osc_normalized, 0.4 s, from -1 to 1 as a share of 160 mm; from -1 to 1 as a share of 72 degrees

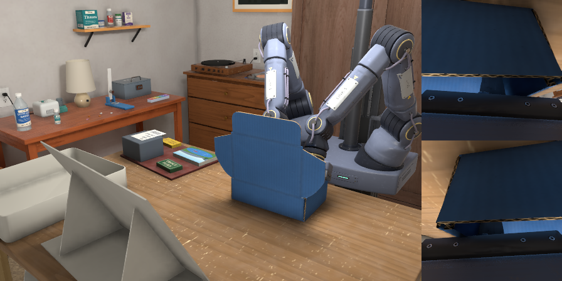R 544 -101 23, 55 -6 -83, 1 100 -7, 0. L 537 87 27, 56 13 -82, -11 99 8, 0. Base. Camera 1478 533 570, -72 -61 -33, -64 77 -1

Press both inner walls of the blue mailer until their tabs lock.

[0.000, -0.026, -0.001, 0.000, 0.000, 0.000, 1.00, -0.005, 0.061, -0.010, 0.000, 0.000, 0.000, 0.99, 0.000, 0.000, 0.000]
